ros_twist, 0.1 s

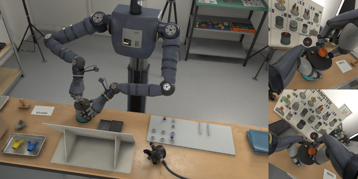R 488 -195 141, 0 1 -100, 98 22 0, 17, tips 8 31 123, 24 62 124, 6 63 125, -9 41 57, -21 41 52. L 487 -186 75, 13 -83 -54, -99 -16 1, 87, tips 15 4 125, 22 -101 126, 5 -95 126, -12 -95 121, -28 -96 107. Base. Camera 1375 335 1112, -73 -18 -66, -26 96 3

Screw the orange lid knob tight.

right_twist: {linear: {x: 0.000, y: 0.000, z: 0.000}, angular: {x: 0.00, y: 0.00, z: 0.00}}
right_gripper: {position: 0.002}
right_thumb: {thumb_x: -0.009, thumb_y: -0.032, thumb_z: 0.026}
right_index: {index_x: 0.000, index_y: 0.000, index_z: 0.000}
right_middle: {middle_x: -0.002, middle_y: 0.014, middle_z: 0.009}
right_ring: {ring_x: 0.000, ring_y: 0.000, ring_z: 0.000}
right_little: {little_x: 0.000, little_y: 0.000, little_z: 0.000}
left_twist: {linear: {x: 0.000, y: 0.000, z: 0.000}, angular: {x: 0.00, y: 0.00, z: 0.00}}
left_gripper: {position: 0.072}
left_thumb: {thumb_x: 0.000, thumb_y: 0.000, thumb_z: 0.000}
left_index: {index_x: 0.000, index_y: 0.000, index_z: 0.000}
left_middle: {middle_x: 0.000, middle_y: 0.000, middle_z: 0.000}
left_ring: {ring_x: 0.000, ring_y: 0.000, ring_z: 0.000}
left_little: {little_x: 0.000, little_y: 0.000, little_z: 0.000}
cmd_vel: {linear: {x: 0.000, y: 0.000}, angular: {z: 0.00}}
